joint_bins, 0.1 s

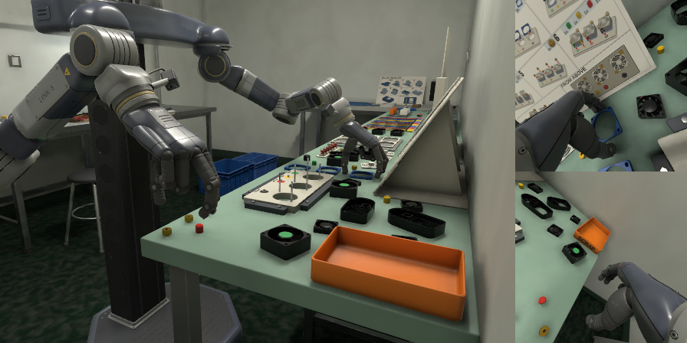R joints 84 58 -61 105 59 -85 4, 451 -409 91, 0 0 -100, 100 0 0, 71, tips 15 4 124, 24 90 125, 6 90 125, -10 40 66, -22 39 60. L joints 41 62 -77 90 34 -77 49, 583 182 15, 0 0 -100, -99 -10 0, 71, tips 15 -4 124, 24 -90 126, 6 -90 125, -10 -40 66, -22 -39 60. Torso joints 477. Base. Camera 775 -791 267, -45 85 -26, 88 47 0

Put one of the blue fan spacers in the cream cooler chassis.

128 128 128 128 128 128 128 189 128 128 128 128 128 128 128 128 128 128 128 128 128 128 128 128 128 128 128 128 128 128 189 128 128 128 128 128 128 129 128 128 128 128 128 128 128 128 128 128 128 128
